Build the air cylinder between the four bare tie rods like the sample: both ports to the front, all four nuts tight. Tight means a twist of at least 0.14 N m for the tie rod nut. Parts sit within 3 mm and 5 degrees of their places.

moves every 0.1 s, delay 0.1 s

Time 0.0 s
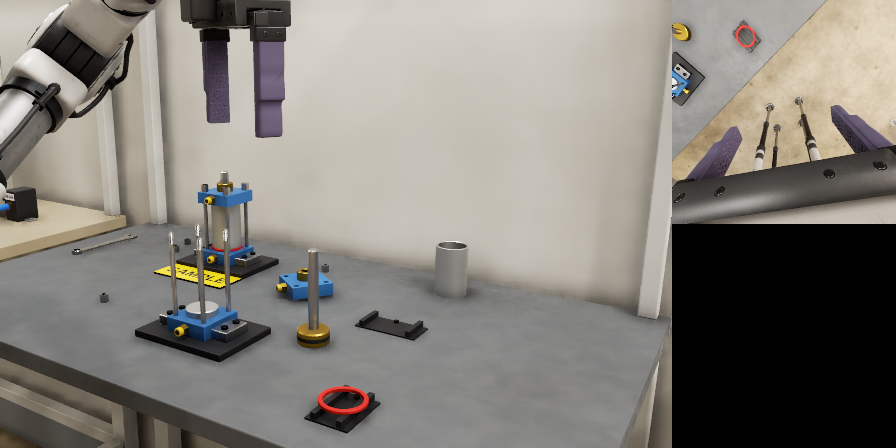C514 R475515398501600500547500412110e419500455

hold
R500497500
R500491500e500491500
R500482500e500482500
R500475500e500476500
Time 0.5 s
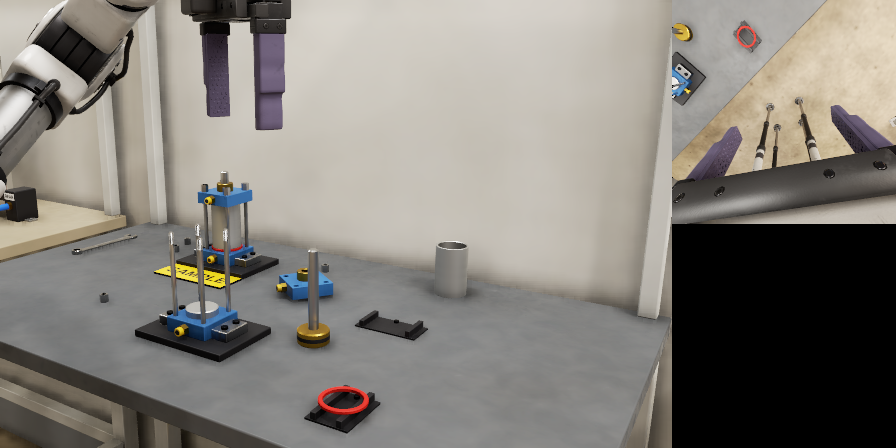C514 R475512398501600500547500412110e420499455

R500472500e501475499
R500473500e501475499
R500476499e500476500
R500482500e499479501
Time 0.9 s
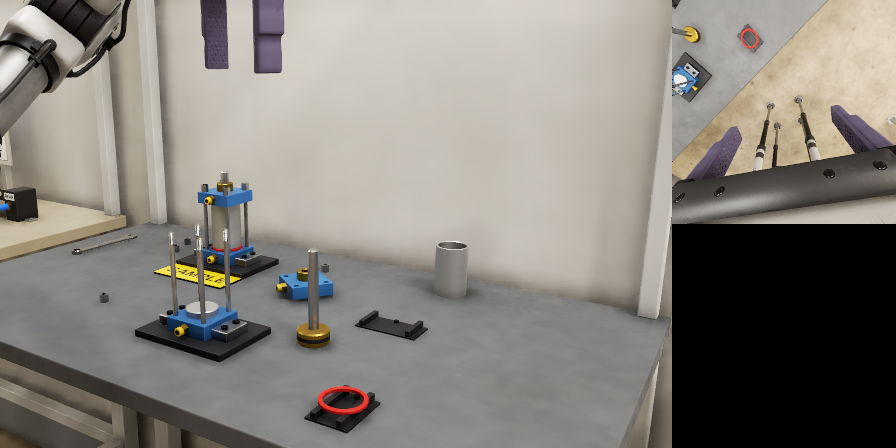C514 R475501398501600500547500412110e420489455

R500490500e499486502
hold
hold
hold
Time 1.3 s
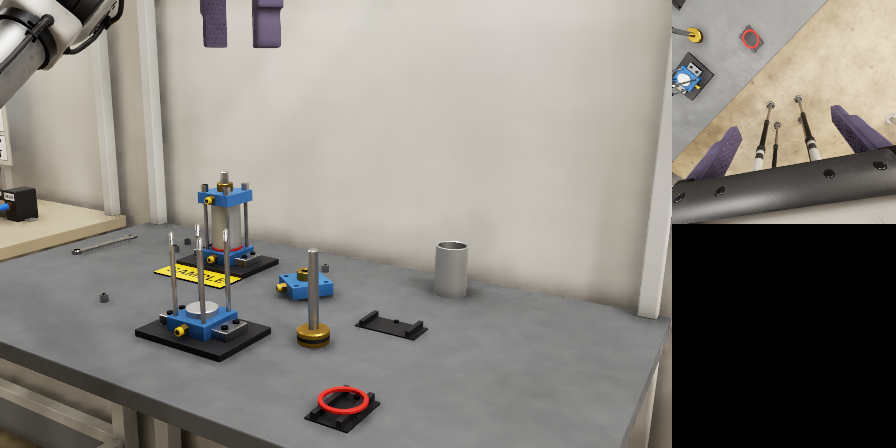C514 R475498398501600500547500412110e419483455

hold
hold
R501505503499499499460
R502513507497498498460
R503527514495496495460
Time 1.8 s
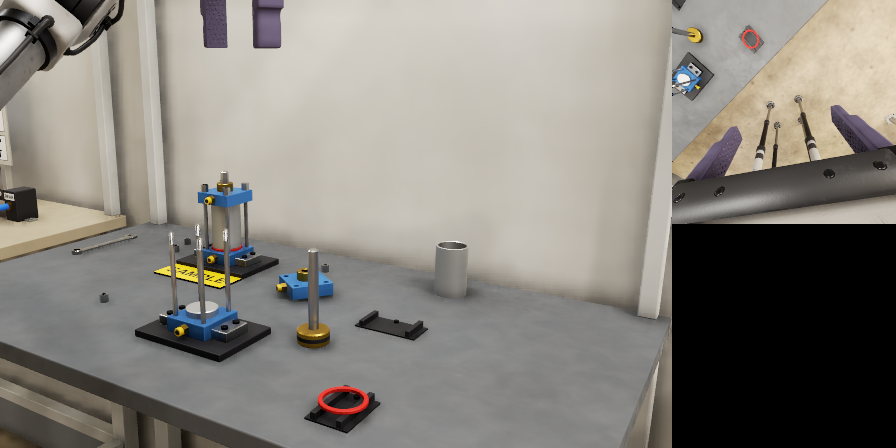C514 R475498398501600500547499412110e419483456

R505539520493494493500
R506550525491492491500e466542527
R507556528489491490460e453541524
R507558530488490490460e451547521
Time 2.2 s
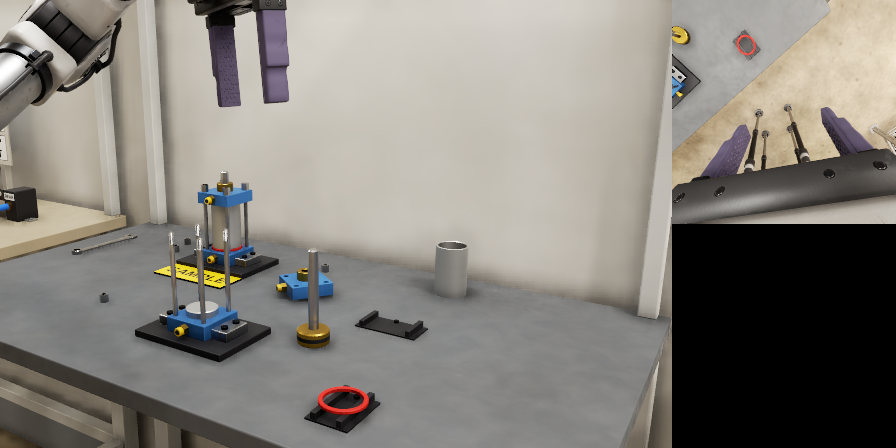C514 R477513405510599491553487416080e411497465

R508558530488491489460
R508559530489491489463
R508559530489491489500
R508557530489490490500
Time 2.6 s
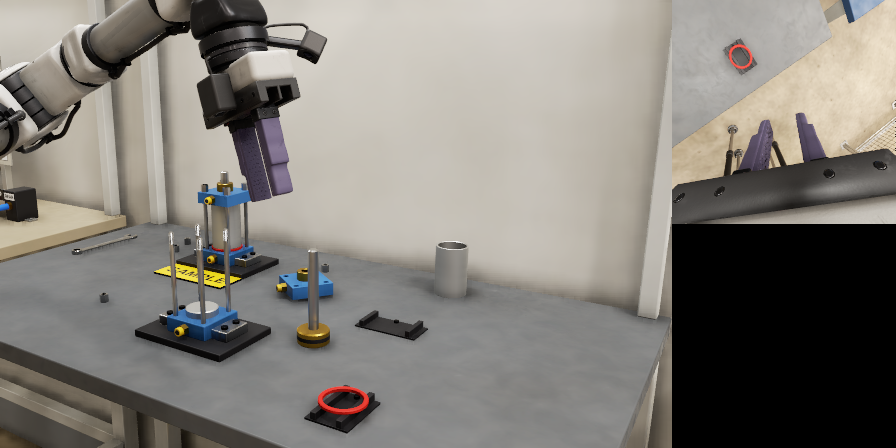C514 R480537417526594477560465428023e393520472

R508557530489490490500
R508558531489490490500
R508558531489491489500
R508557531489491489500
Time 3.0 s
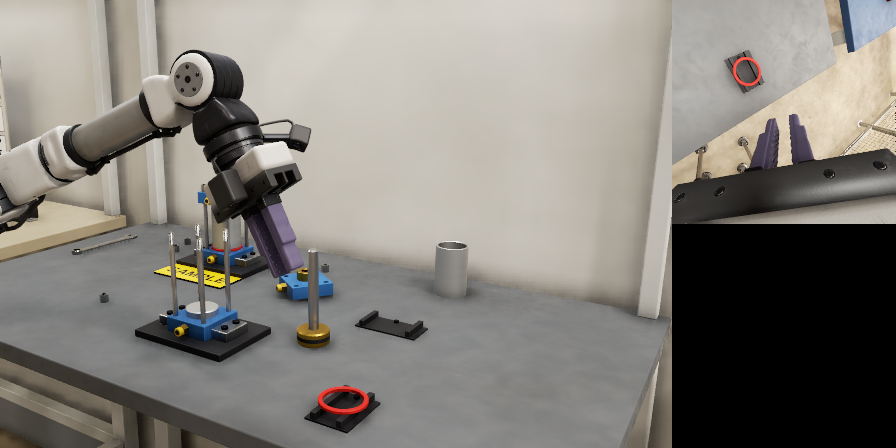C514 R484561430543584467562446443014e378548470

R507556530490491490500
R506552524492492492500
R504546517495494495500
R502534509497497498500
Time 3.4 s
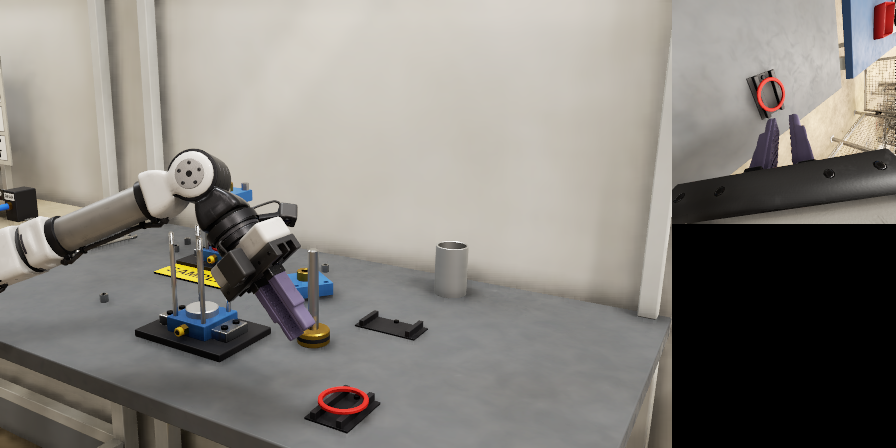C514 R487583442558572462559430460014e368573458

R500523504
R500511500
hold
hold
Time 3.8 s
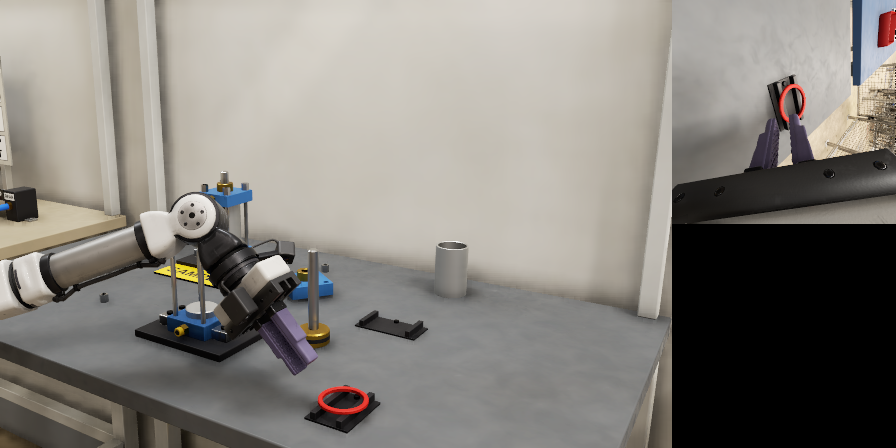C514 R487594444561569461559428463014e366579453

hold
R504505498
R508510496501500499500
R511513493
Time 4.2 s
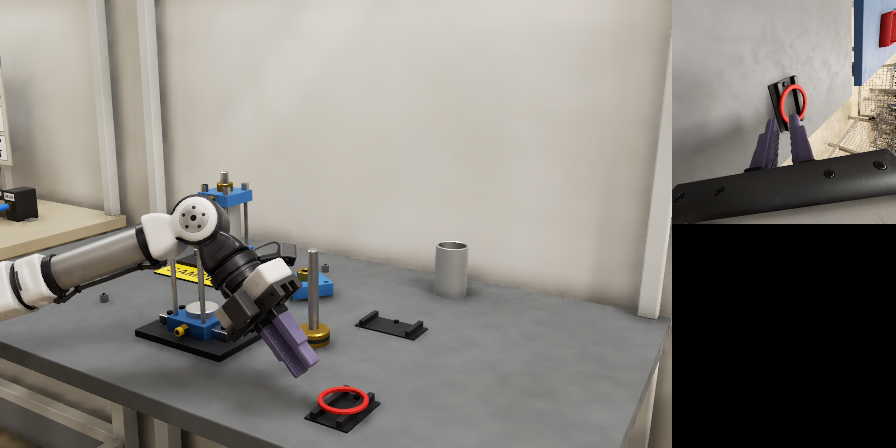C514 R488595443560570461559428463014e366579453

R510513493
R509511494
R507509496
R506507496
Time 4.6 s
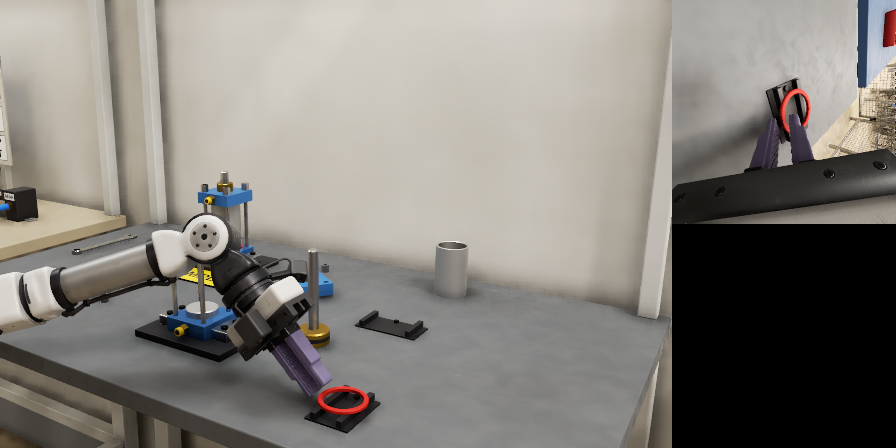C514 R492600441561569462558428462014e369582453

R505505497
R503503498
hold
hold
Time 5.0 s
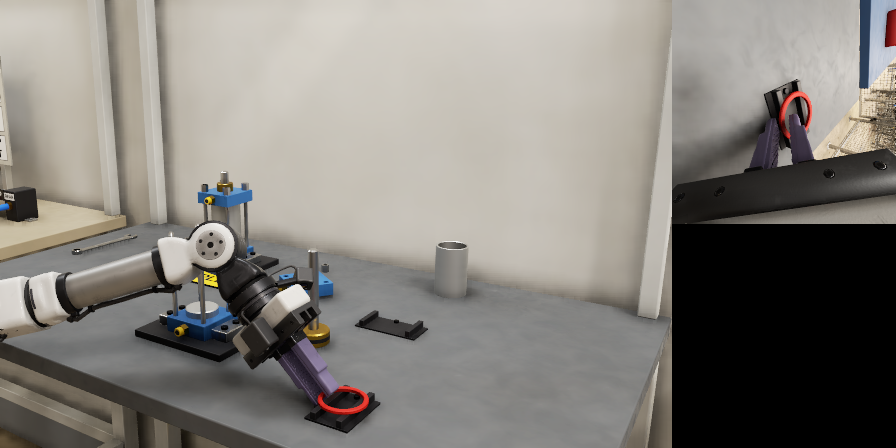C514 R494602440561569462558428462014e370583452

R500500500500500500486
hold
hold
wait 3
R500499500
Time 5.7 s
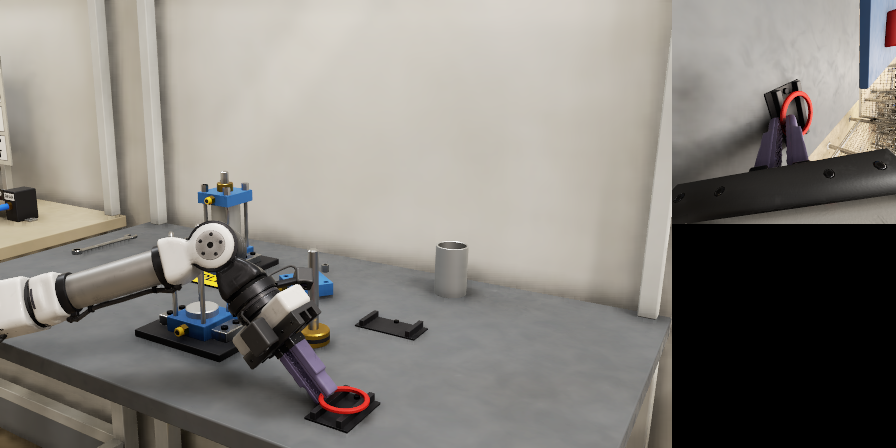C514 R494602440561569462558428462007e370583452

R500494500
R500485500
R499469502
R496456505
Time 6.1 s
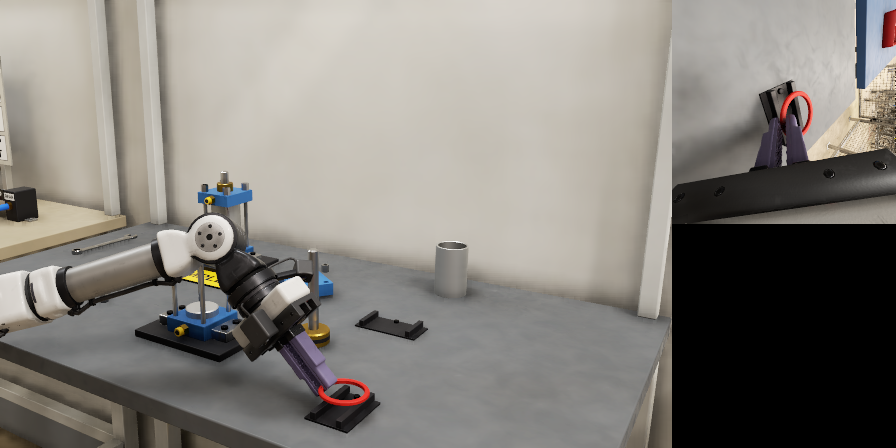C514 R494598440561569462558428462007e370582453

R489446512
R481443520
R472448529500500501500
R465457537
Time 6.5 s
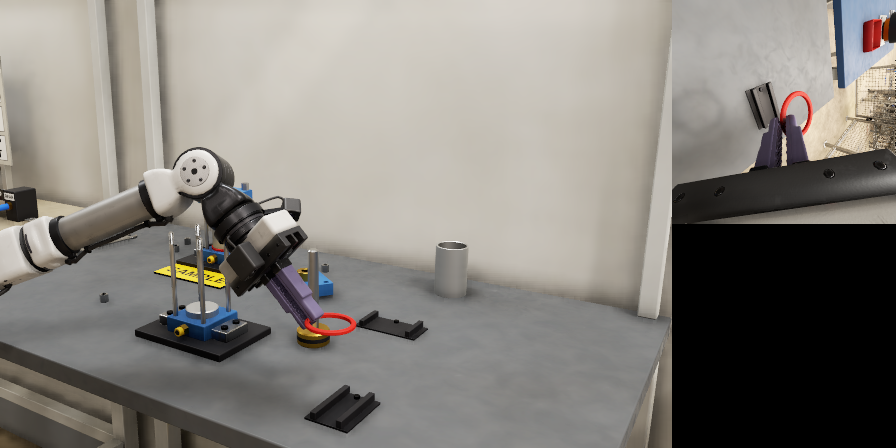C514 R488576446561570462559428462007e369571459

R459468543500500501500
R455476547501501501500
R454481548
R454483549501500502500
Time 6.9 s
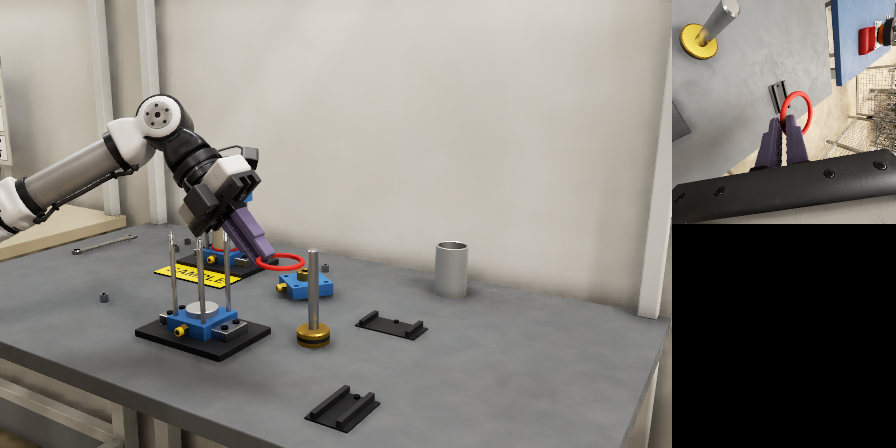C514 R471563463560571463559429461007e360563460

R454485549
R454485549
R456485546500500501500
R459487543501500502500
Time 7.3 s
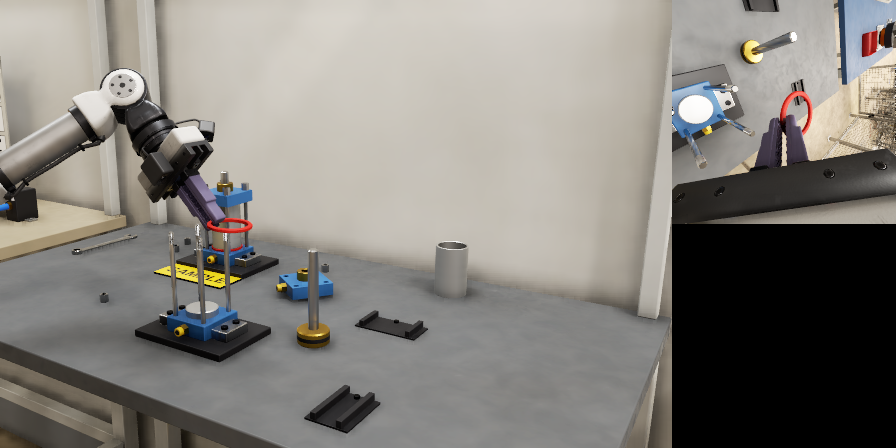C514 R453556483559572463561430461007e353557458

R468494534
R478503524
R489512513
R495515506
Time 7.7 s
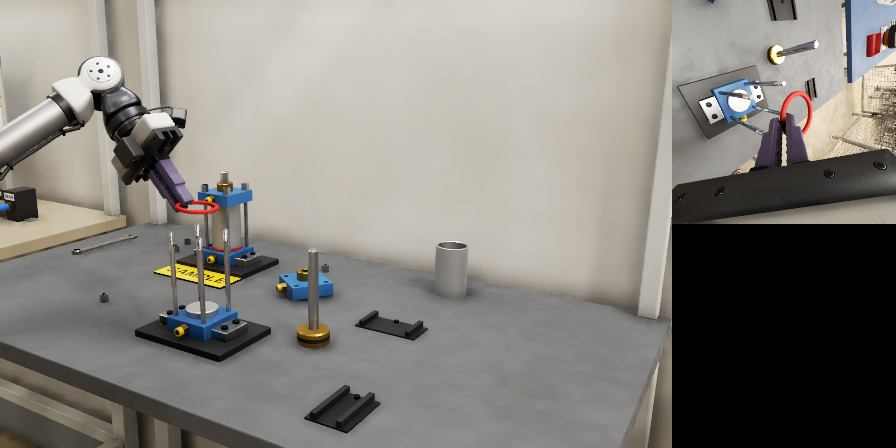C514 R441555496558573464562432461007e351553458

R499511501
hold
hold
hold
R501505502
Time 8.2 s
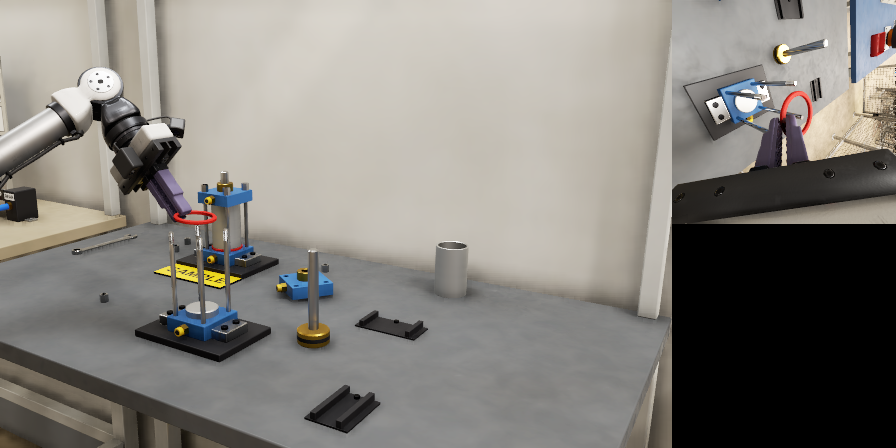C514 R440558496558573464562432461007e351555457

R502511504
R502520504
R502528502
R501536501
